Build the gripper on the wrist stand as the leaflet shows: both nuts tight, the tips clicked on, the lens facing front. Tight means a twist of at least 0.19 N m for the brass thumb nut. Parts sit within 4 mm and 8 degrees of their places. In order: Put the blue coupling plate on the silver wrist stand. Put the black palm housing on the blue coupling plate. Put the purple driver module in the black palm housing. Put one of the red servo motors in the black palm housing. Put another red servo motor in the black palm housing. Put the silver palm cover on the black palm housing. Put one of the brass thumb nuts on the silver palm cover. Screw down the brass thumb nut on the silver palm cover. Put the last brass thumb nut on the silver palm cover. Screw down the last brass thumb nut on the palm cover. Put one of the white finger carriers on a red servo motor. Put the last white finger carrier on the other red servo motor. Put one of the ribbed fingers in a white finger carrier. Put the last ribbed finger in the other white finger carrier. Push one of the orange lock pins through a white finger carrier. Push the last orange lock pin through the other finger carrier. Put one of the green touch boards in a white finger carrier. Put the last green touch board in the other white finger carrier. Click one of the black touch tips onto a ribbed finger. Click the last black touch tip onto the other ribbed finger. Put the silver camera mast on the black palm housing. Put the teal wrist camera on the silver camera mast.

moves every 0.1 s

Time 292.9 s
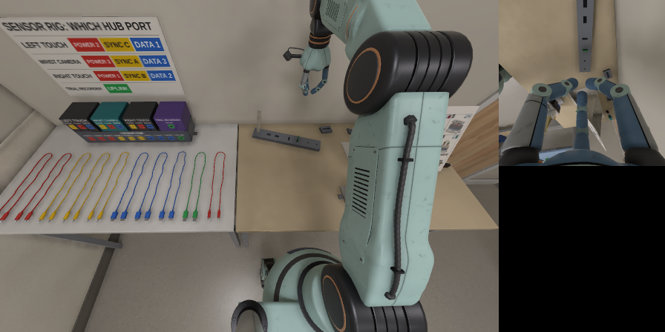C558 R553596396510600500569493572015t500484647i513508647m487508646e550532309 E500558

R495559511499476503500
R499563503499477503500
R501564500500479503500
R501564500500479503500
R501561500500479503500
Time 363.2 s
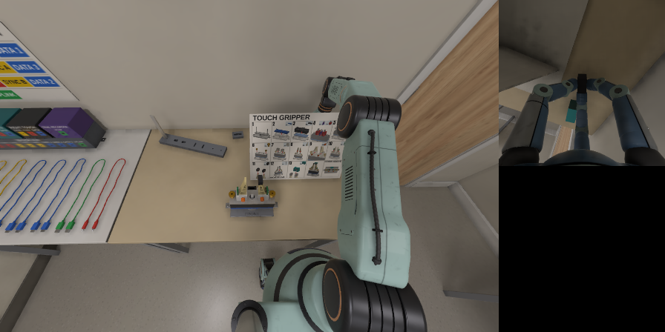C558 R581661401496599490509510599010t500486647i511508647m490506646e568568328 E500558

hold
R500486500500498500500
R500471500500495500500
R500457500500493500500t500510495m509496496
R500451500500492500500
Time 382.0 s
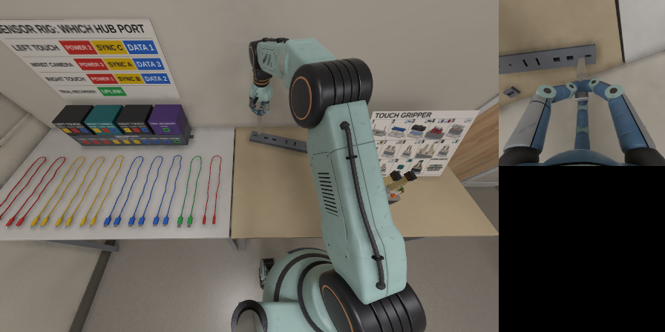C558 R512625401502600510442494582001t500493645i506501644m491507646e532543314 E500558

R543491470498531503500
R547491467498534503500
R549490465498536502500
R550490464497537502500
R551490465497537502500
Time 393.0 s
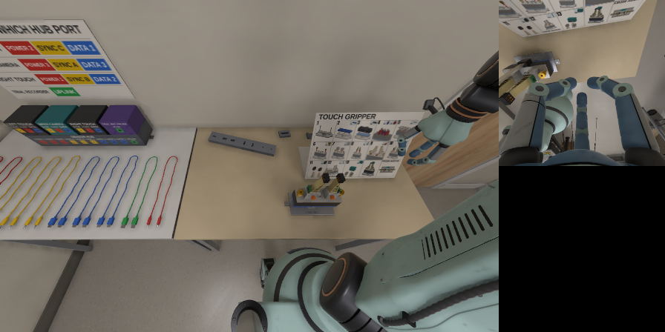C558 R621601325501600495580496440021t500482646i516509647m484509647e568506266 E500558

B501460501
B501461501
B501462501
B501462501
B501462500
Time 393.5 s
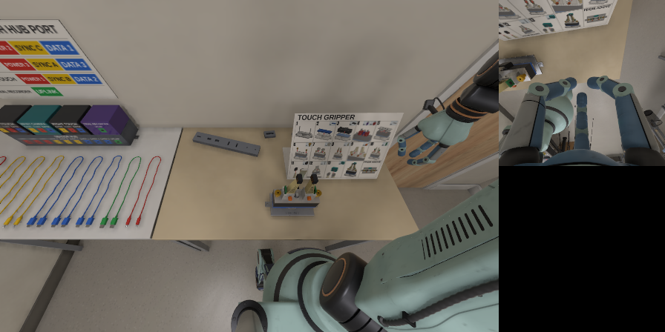C558 R621601325501600495580496440021t500482646i516509647m484509647e568506266 E500558

B501463500
B501465501
B501467501
B501469501
B501471500
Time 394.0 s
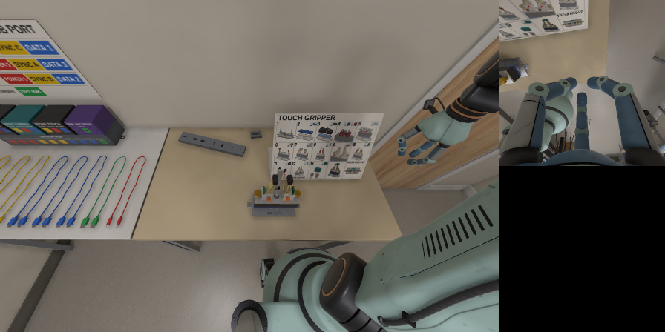C558 R621601325501600495580496440021t500482646i516509647m484509647e568506266 E500558

B501472500
B501474500
B501476501
B501478501
B500481500
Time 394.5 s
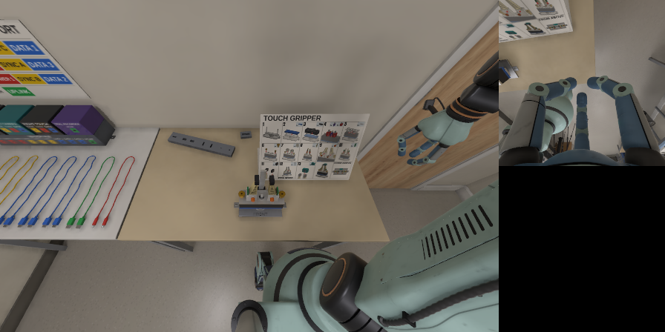C558 R621601325501600495580496440021t500482646i516509647m484509647e568506266 E500558

B500484500
B500487500
B501490500
B501492500
B500495500
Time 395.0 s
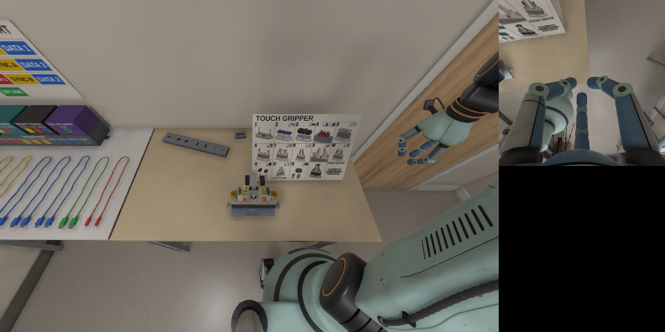C558 R621601325501600495580496440021t500482646i516509647m484509647e568506266 E500558

hold
hold
hold
hold
hold
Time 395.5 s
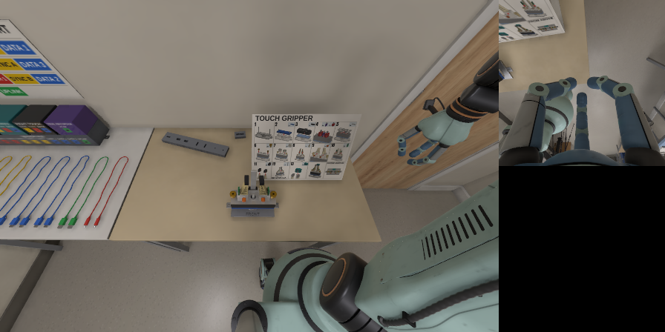C558 R621601325501600495580496440021t500482646i516509647m484509647e568506266 E500558

hold
hold
R512503506500492500500t500499500i501501500m499500500
R526506514500484501500t500497500i502501500m498501500
R539509521500476502500
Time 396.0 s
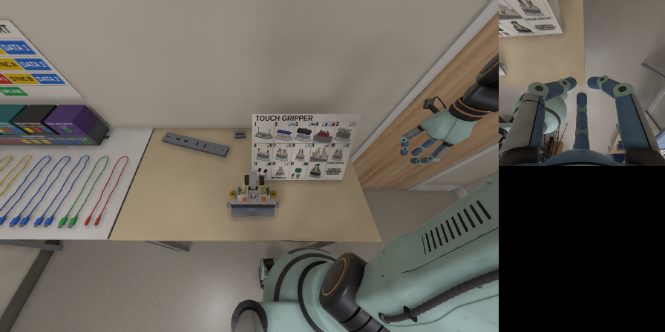C558 R626602328501600495586497450022t500481646i517510647m483509647e572508270 E500558

R546511525501470502500t500497500i503502500m497502500
R551512527501467501500t500498500
R554513528501465501500t500497500i503502500m497502500
R556513529501464501500
R554513529501465501500t500497500i503502500m497502500
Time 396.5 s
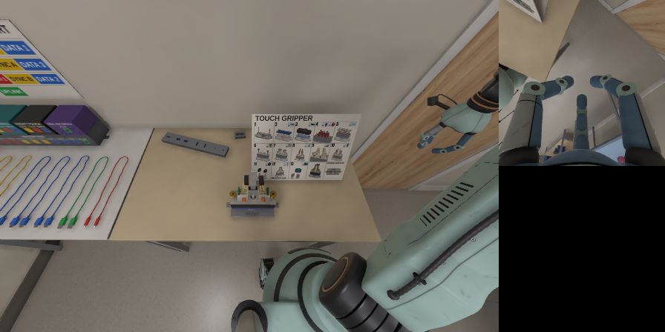C558 R653608343500600496600500509031t500477646i520512647m480512647e593525286 E500558

R552513529501465501500i502501500
R549513529501466501500t500496500i503502500m497502500
R537515527501467500500
R523516526502468500500t500498500
R509516527502468500500t500498500i502501500m498501500
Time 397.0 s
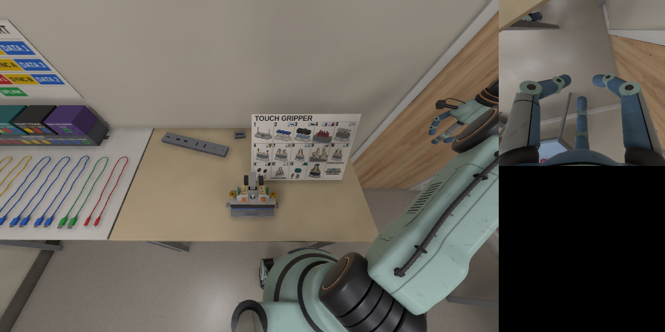C558 R675615357500600497575502566039t500472646i523514647m476514647e612555299 E500558

R492521529501465501500i502501500
R476525531501463501500t500497500i503502500m497501500
R462527531501463501500
R453526529501464500500t500497500i503502500m497502500
R451525527501465500500i502501500
